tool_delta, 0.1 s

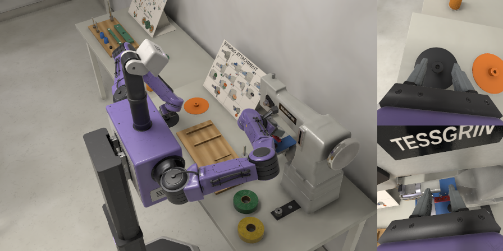R 296 1353 1326, 65 67 37, 49 0 -87, 41. L -216 1556 1703, -28 76 59, 90 0 44, 58. Base. Camera 1627, -4 70 71, 100 6 0

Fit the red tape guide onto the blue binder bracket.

R509500513500500500490 L500500500 B500500500
